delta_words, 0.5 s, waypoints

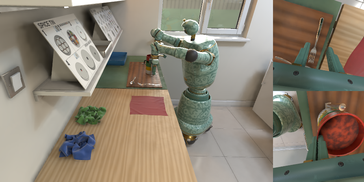R 202 484 1630, 0 100 1, -99 0 -13, 2. L 155 542 1357, 0 100 1, 2 1 -100, 40. Base. Camera 676, 1 47 88, 100 -2 0

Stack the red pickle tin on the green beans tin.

R left 1 down 6 away 2 tipaway 0 close 2 L right 0
